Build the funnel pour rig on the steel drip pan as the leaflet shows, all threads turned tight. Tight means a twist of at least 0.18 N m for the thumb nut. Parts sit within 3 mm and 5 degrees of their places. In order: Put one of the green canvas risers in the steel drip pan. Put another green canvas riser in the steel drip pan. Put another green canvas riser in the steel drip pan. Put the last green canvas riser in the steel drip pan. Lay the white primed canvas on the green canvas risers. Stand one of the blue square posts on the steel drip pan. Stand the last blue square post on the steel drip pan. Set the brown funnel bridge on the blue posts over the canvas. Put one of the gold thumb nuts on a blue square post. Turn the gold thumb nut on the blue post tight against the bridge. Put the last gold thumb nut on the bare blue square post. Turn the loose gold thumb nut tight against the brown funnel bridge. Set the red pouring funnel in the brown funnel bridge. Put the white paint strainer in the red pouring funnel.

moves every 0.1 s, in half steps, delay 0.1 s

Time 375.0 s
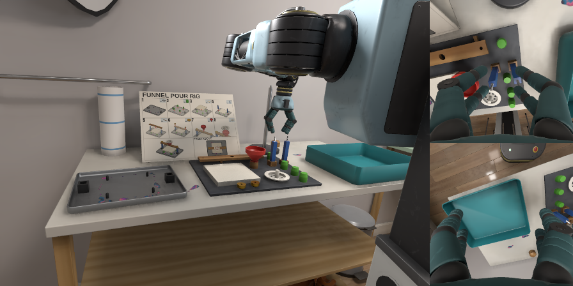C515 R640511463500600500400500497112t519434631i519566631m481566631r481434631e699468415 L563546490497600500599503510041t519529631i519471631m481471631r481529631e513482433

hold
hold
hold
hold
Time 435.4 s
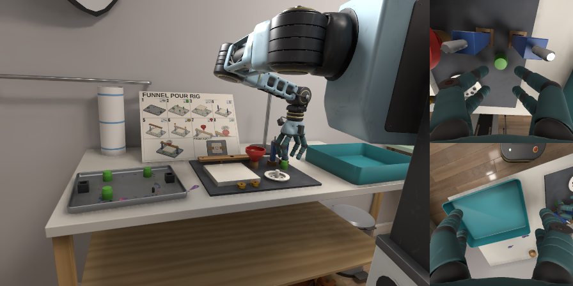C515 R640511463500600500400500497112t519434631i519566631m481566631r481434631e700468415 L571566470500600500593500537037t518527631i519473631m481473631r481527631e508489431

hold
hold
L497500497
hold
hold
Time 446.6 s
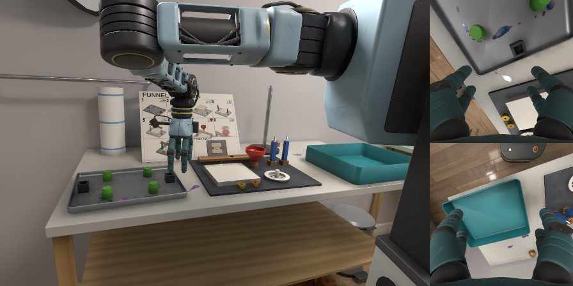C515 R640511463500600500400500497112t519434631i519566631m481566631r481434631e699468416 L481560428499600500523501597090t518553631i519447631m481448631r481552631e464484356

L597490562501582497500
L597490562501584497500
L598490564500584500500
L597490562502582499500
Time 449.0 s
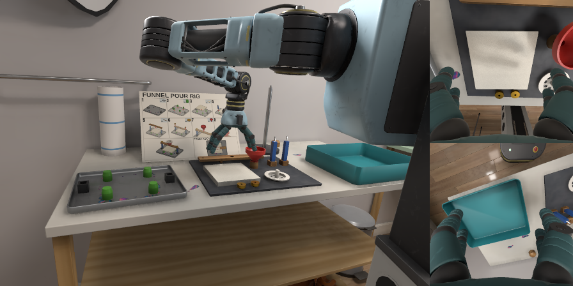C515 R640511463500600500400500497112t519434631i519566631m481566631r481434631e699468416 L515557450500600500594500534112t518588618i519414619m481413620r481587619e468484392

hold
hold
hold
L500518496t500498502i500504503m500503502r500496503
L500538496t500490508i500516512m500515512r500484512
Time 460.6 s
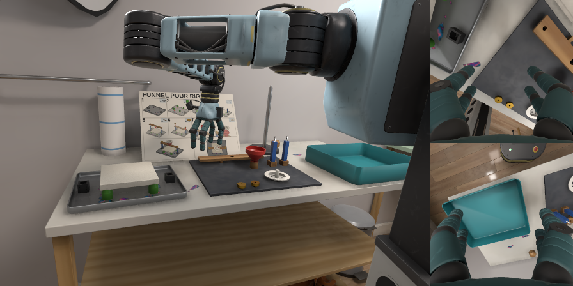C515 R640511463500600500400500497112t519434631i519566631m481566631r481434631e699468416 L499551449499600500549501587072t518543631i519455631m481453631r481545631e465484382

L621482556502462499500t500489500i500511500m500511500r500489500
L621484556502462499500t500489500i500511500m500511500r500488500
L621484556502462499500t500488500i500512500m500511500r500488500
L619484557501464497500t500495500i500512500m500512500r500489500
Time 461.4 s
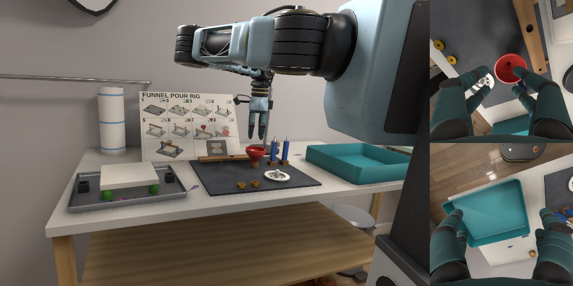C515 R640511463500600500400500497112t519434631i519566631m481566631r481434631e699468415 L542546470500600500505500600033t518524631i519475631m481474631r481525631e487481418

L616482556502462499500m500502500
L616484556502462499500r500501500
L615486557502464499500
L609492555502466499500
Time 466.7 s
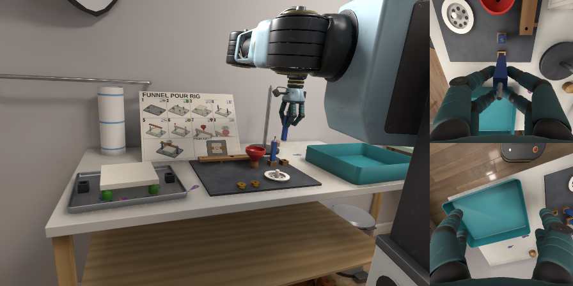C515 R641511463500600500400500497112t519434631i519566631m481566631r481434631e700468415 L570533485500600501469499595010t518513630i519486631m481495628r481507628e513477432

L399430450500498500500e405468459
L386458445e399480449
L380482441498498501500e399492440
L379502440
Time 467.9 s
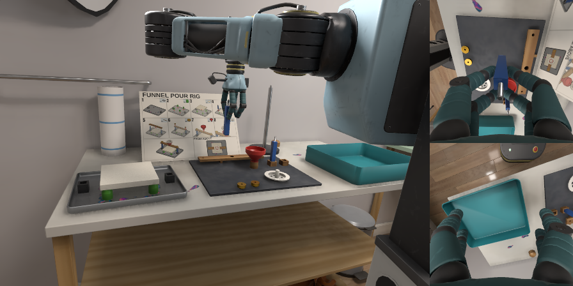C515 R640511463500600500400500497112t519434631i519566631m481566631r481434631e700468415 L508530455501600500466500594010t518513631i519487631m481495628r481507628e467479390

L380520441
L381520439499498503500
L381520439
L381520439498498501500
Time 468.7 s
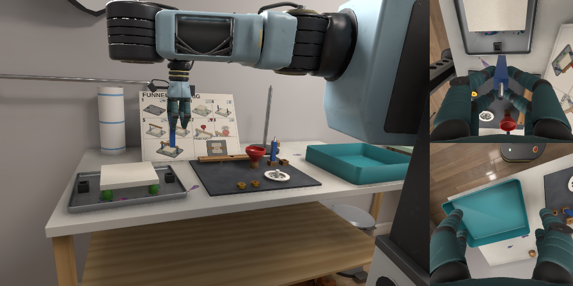C515 R640511463500600500400500497112t519434631i519566631m481566631r481434631e699468415 L465537435501600500464500593010t518513631i519487631m481495628r481507628e464484358

L381520439
L382518441499498503500
L382518441
L382518441499498503500e503504488
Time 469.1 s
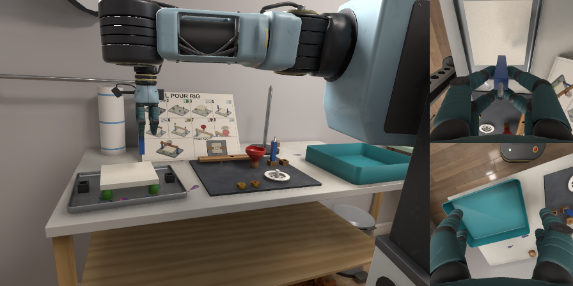C515 R640511463500600500400500497112t519434631i519566631m481566631r481434631e699468415 L444541425501600500462500593010t518513631i519487631m481495628r481507628e465485351

L383522442e502506495
L388532444501498502500e501506502
L399542449499498503500e499502512
L426548461
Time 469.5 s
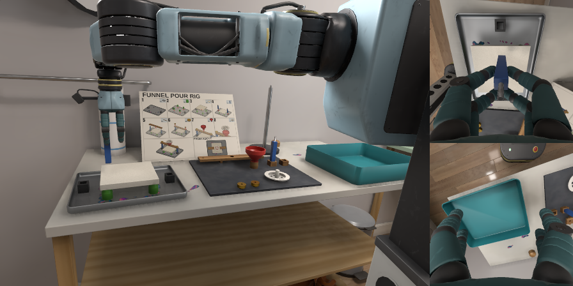C515 R640511463500600500400500497112t519434631i519566631m481566631r481434631e699468415 L424547415501600500461500592010t518513631i519487631m481495628r481507628e465486351

L455548476
L480532489
hold
L501502497
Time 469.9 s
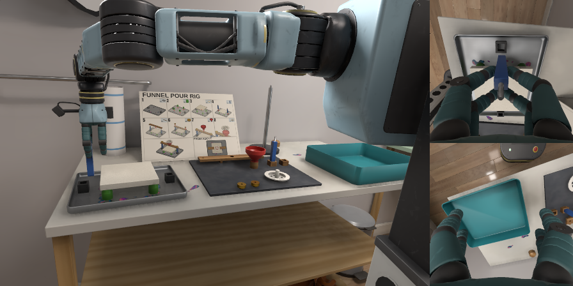C515 R640511463500600500400500497112t519434631i519566631m481566631r481434631e699468415 L417554413501600500461501592010t518513631i519487631m481495628r481507628e465486353

hold
hold
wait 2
L504498500
hold
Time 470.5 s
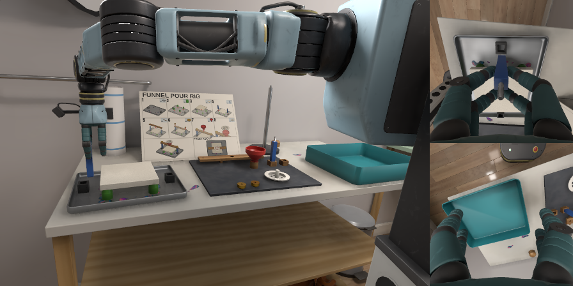C515 R640511463500600500400500497112t519434631i519566631m481566631r481434631e699468415 L418554413500600500461500592010t518513631i519487631m481495628r481507628e465486353

hold
L504496498
hold
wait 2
L484506488
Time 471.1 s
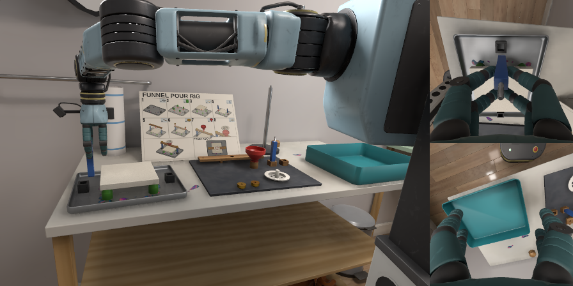C515 R640511463500600500400500497112t519434631i519566631m481566631r481434631e699468415 L418554413500600500461500592010t518513631i519487631m481495628r481507628e465486353

L467514480
L470516481
L484514489
L498512495
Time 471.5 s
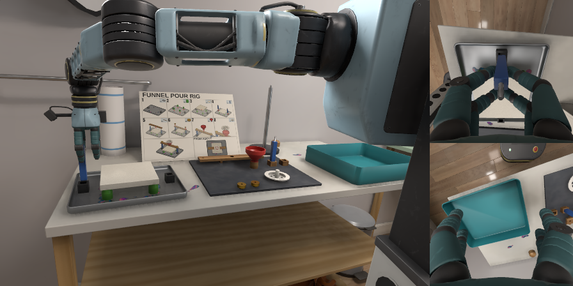C515 R640511463500600500400500497112t519434631i519566631m481566631r481434631e699468415 L413557410500600500461501592010t518513631i519487631m481495628r481507628e464486355

L501512497
L504514498
L502518499
L502522499
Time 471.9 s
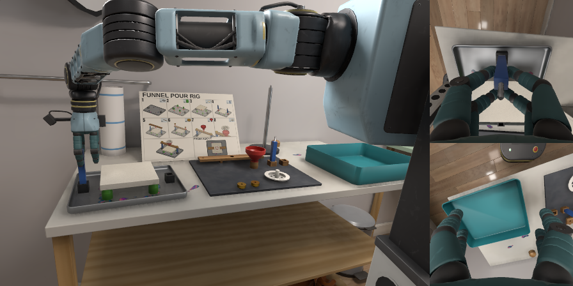C515 R640511463500600500400500497112t519434631i519566631m481566631r481434631e699468415 L413560410500600500461500592010t518513631i519487631m481495628r481507628e464486356

L502524499
L501522497
L501518497
L503512497
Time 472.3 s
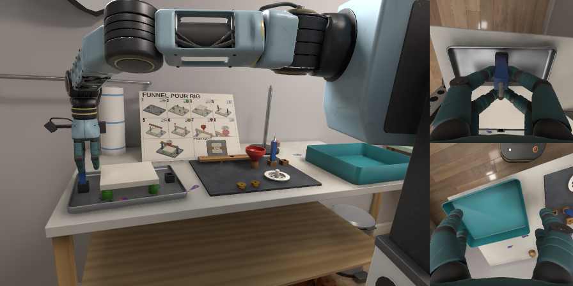C515 R640511463500600500400500497112t519434631i519566631m481566631r481434631e699468415 L413564410500600500461500592010t518513631i519487631m481495628r481507628e464486358

hold
hold
hold
hold
Lt500494498i500510496m500504498r500495498
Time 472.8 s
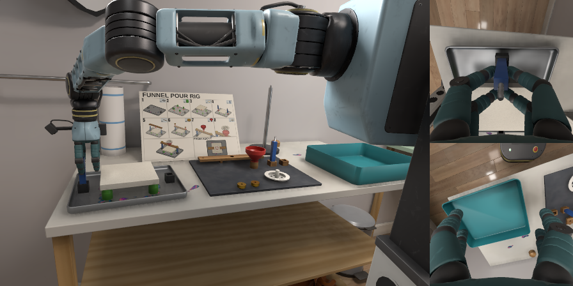C515 R640511463500600500400500497112t519434631i519566631m481566631r481434631e699468416 L413564410500600500461500592010t518513631i519487631m481495628r481507628e464486358

L502496499t500499500i500499500m500499500r500499500
L501478497t500502500i500498500m500498500r500502500
L501456497t500504500i500496500m500496500r500504500
L501438497t500510500i500491500m500488501r500511501
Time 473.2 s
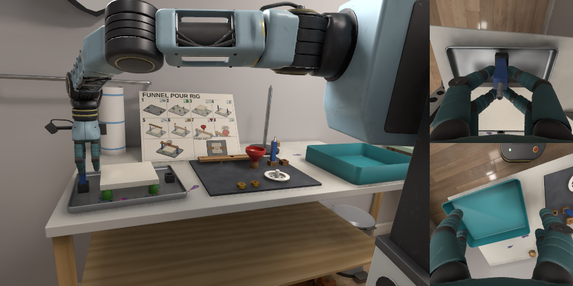C515 R640511463500600500400500497112t519434631i519566631m481566631r481434631e699468416 L413563410500600500461500592015t518515631i519484631m481493628r481508628e464486357

L504430498t500510500m500486502r500512502e502500486
L504426498t500506500m500487502r500511502e503504488
L507426501r500508502
L530426513m500495501
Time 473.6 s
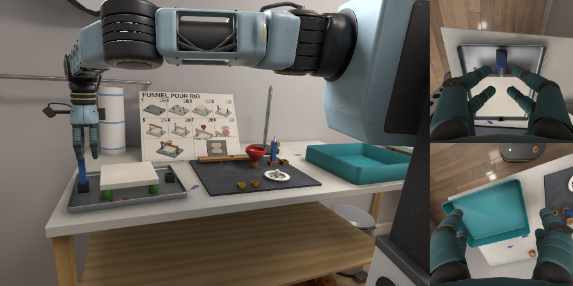C515 R640511463500600500400500497112t519434631i519566631m481566631r481434631e699468415 L413550410500600500461500592032t518524631i519476631m481480630r481520630e465486354

L560432526
L590450541500502500500
L610470550
L618488555r500501500
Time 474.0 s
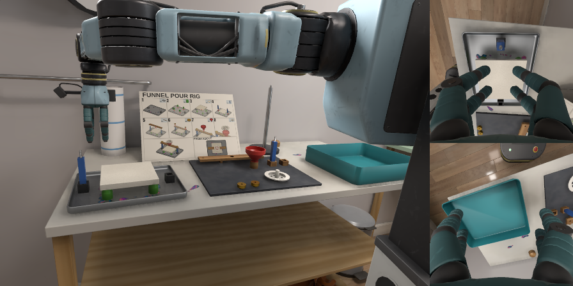C515 R640511463500600500400500497112t519434631i519566631m481566631r481434631e699468415 L424540415499600500462500592033t518524631i519475631m481477631r481523631e465485350

L622496558499502498500e499502507
L624500557501504497500e496504517
L624500557e494502527
L625500556501504497500e494500536
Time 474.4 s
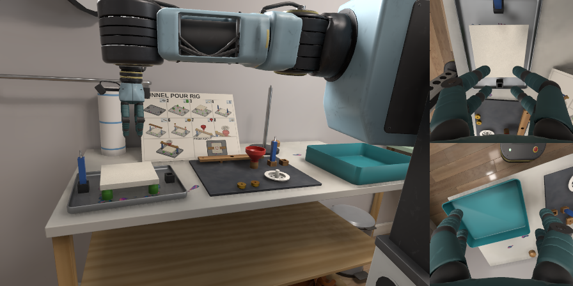C515 R640511463500600500400500497112t519434631i519566631m481566631r481434631e699468416 L445539426499600500463500593033t518524631i519475631m481476631r481524631e465485352

L626502558
L624502559
L624502559501502497500
L624500557501504497500
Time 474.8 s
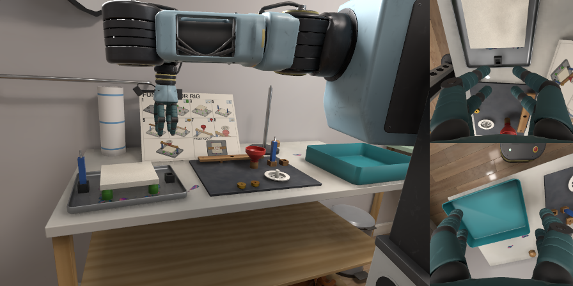C515 R640511463500600500400500497112t519434631i519566631m481566631r481434631e699468416 L466540436499600500464500593033t518524631i519475631m481476631r481524631e463484361

L625500556
L624502557499504498500
L624502557
L624502557
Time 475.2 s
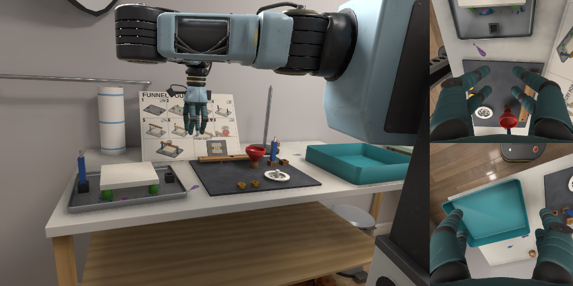C515 R640511463500600500400500497112t519434631i519566631m481566631r481434631e699468415 L488540447499600500466500594033t518524631i519475631m481476631r481524631e464482377

L624500557502502499500
L624500557502504499500e535486605
L623500555e546484609
L621500556
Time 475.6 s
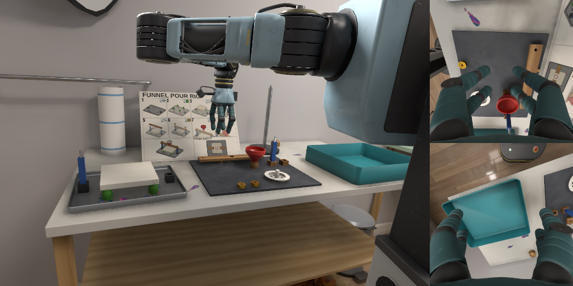C515 R640511463500600500400500497112t519434631i519566631m481566631r481434631e699467415 L512540459499600499468500595033t518524631i519475631m481476631r481524631e470480396

L622500558501502497500
L622502558501504497500
L621502556
L621502556
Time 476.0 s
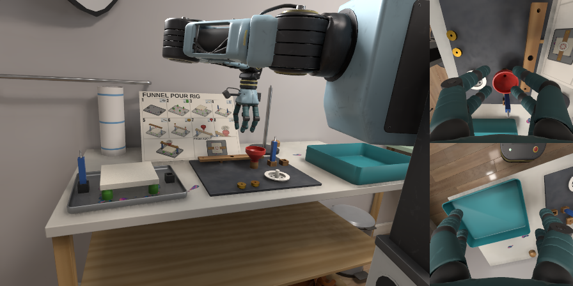C515 R640511463500600500400500497112t519434631i519566631m481566631r481434631e699468415 L531541468500600499470501595033t518524631i519475631m481476631r481524631e482480414

L621500556502502499500
L619504557502504499500
L613510553
L588518542
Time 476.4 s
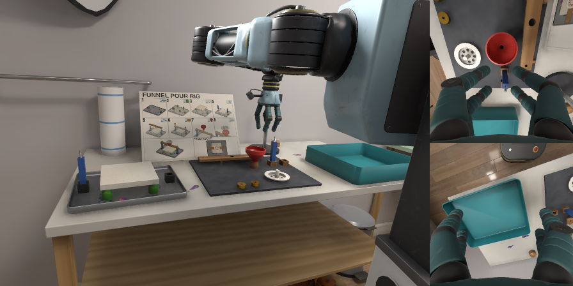C515 R640511463500600500400500497112t519434631i519566631m481566631r481434631e699468415 L552541478500600499471501596033t518524631i519475631m481476631r481524631e500480427

L560524528
L531518515
L511510506
L502502499
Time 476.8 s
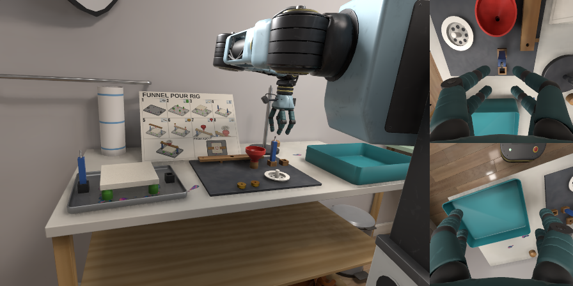C515 R641511463500600500400500497112t519434631i519566631m481566631r481434631e700468415 L563545483500600499472501596033t518524631i519475631m481476631r481524631e508482431

hold
hold
hold
hold
L497498497
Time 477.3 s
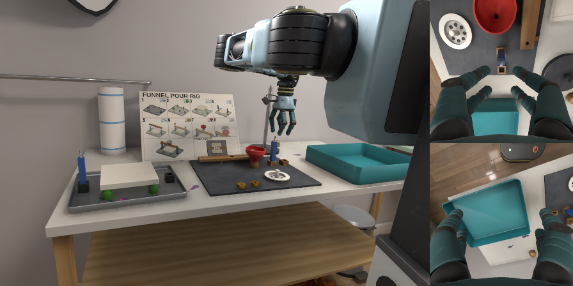C515 R640511463500600500400500497112t519434631i519566631m481566631r481434631e700468415 L563545483500600500472500596033t518524631i519475631m481476631r481524631e508482431

hold
L497498497
hold
hold
L499522498e505504502
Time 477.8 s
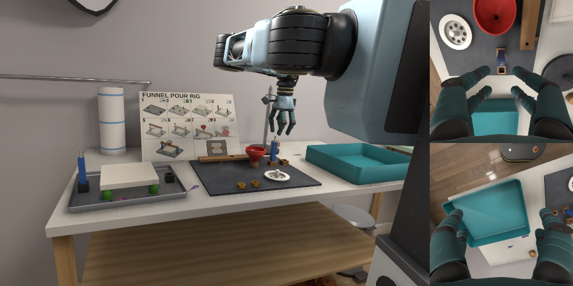C515 R640511463500600500400500497112t519434631i519566631m481566631r481434631e700468415 L563545483500600500472500596033t518524631i519475631m481476631r481524631e507482431

L501546497
L501570497
L499580498
L497572499
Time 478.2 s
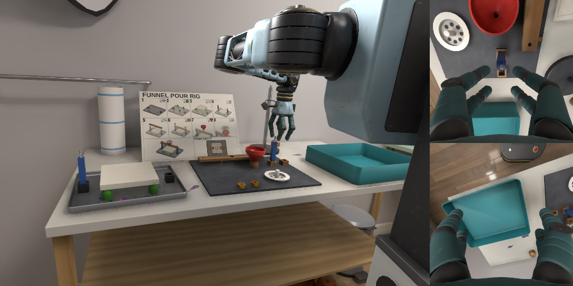C515 R640511463500600500400500497112t519434631i519566631m481566631r481434631e700467415 L563554483500600499472501596033t518524631i519475631m481476631r481524631e509486431

L498556496
L498532496
hold
hold
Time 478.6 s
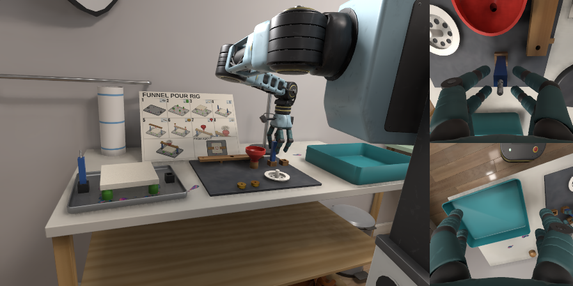C515 R640511463500600500400500497112t519434631i519566631m481566631r481434631e700467415 L563563483500600499472501596033t518524631i519475631m481476631r481524631e510490431

hold
Lt500494500i500507499m500505500r500495500
Lt500488500i500512499m500511500r500489500
Lt500491500i500509500m500508500r500491500
Lt500497499i500507499m500506499r500494499
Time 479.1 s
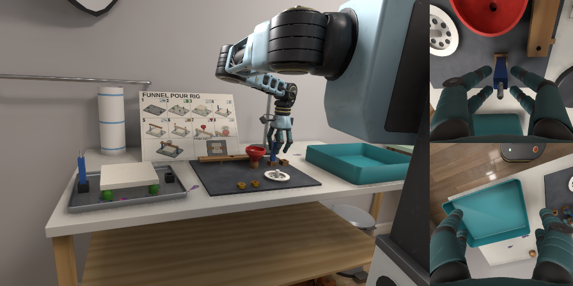C515 R640511463500600500400500497112t519434631i519566631m481566631r481434631e700467415 L563563483500600500472500596018t518517631i519483631m481482631r481518631e510490431

Lt500493497i500513496m500512496r500488496
Lt500489495i500518492m500517493r500483493
Lt500488496
Li500516493
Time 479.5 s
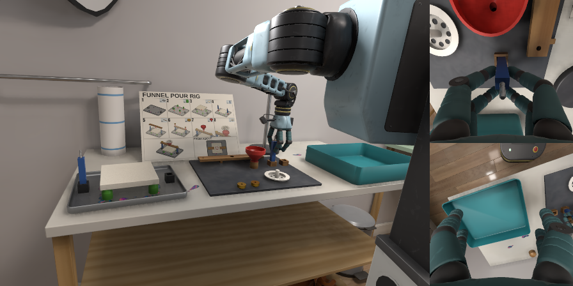C515 R640511463500600500400500497112t519434631i519566631m481566631r481434631e700467415 L563563483500600500472500596011t518514630i519487630m481494628r481506628e510490431

Lt500489496
hold
hold
L499478498
L499456498
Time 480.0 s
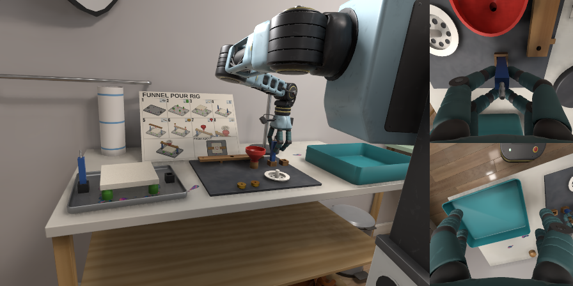C515 R640511463500600500400500497112t519434631i519566631m481566631r481434631e700467415 L563563483500600500472500596011t518514630i519487630m481494628r481506628e509489431

L498432496
L495418493
L479406487500498500500
L460400478
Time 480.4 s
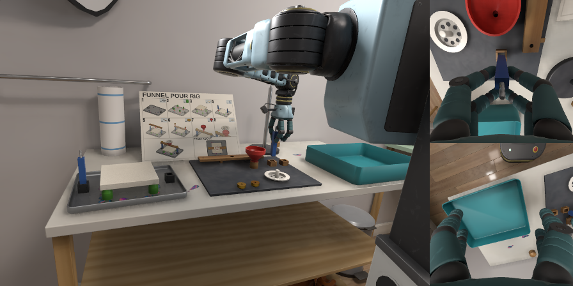C515 R640511463500600500400500497112t519434631i519566631m481566631r481434631e700467415 L562549483500600500471500596011t518514630i519487630m481494628r481506628e506483430

L431416463500498500500
L408444449500496500500
L391476441
L385500437498496501500
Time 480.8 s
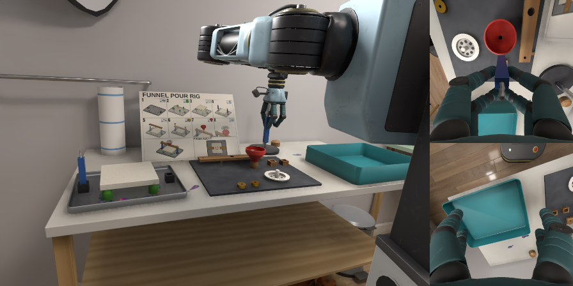C515 R640511463500600500400500497112t519434631i519566631m481566631r481434631e700467415 L545538474501600501469499595011t518514630i519487630m481494628r481506628e491479422

L384514435
L384518435498496501500
L384520435498496501500e427508408
L384520435498496501500e436506404
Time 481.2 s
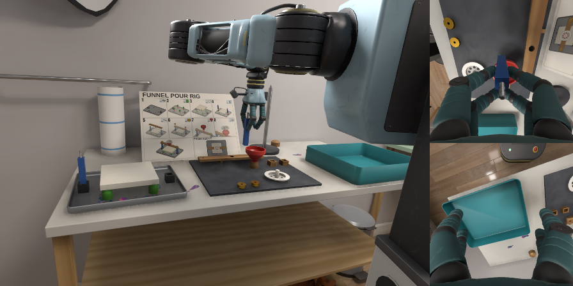C515 R640511463500600500400500497112t519434631i519566631m481566631r481434631e700467415 L527540464501600501467499595011t518514630i519487630m481494628r481506628e476480406

L386520434498496501500
L387520436498496501500
L387520436498496501500
L385520437498496501500
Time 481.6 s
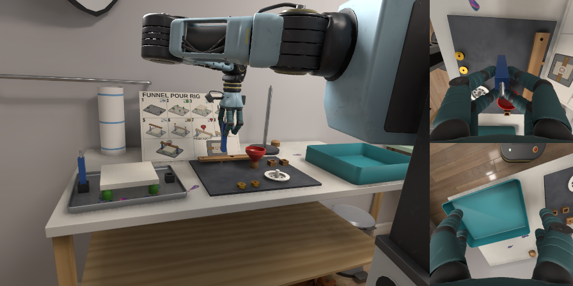C515 R640511463500600500400500497112t519434631i519566631m481566631r481434631e700468415 L507544453501600501465500594010t518514630i519487630m481494628r481506628e467482388

L384518435499496503500
L387520436499496503500
L389522437499496503500
L397526440
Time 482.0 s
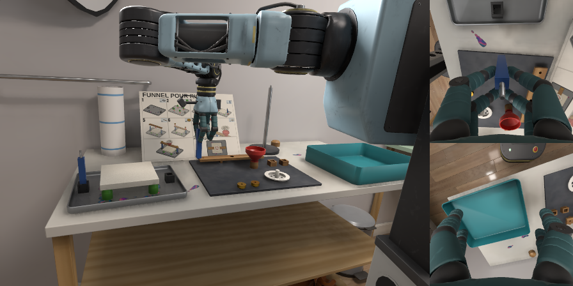C515 R640511463500600500400500497112t519434631i519566631m481566631r481434631e699468415 L484549441501600500463500593010t518514630i519487630m481494628r481506628e463484369

L420530452498496501500
L446532467
L471522484
L490510493
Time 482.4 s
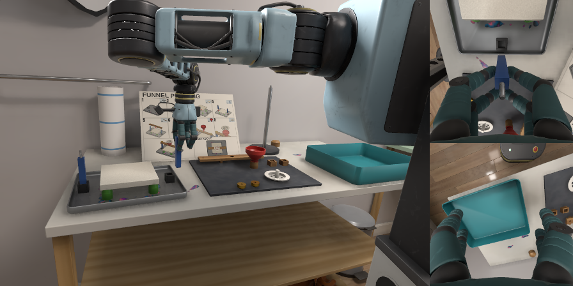C515 R640511463500600500400500497112t519434631i519566631m481566631r481434631e699468415 L474553436501600500461501592010t518514630i519487630m481494628r481506628e463484362

hold
L501498497501500502500
hold
L498498496
